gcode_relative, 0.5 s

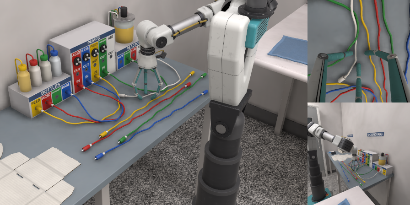R 440 -298 793, 0 0 -100, -54 84 0, 41, tips 0 -27 199, 23 13 199, -23 13 199. Base. Camera -275 1092 1795, 37 -75 -55, -89 -46 3

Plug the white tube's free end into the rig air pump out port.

G91 G1 X0.0 Y3.2 Z-0.7 A0.0 B0.0 C0.0 S40.8
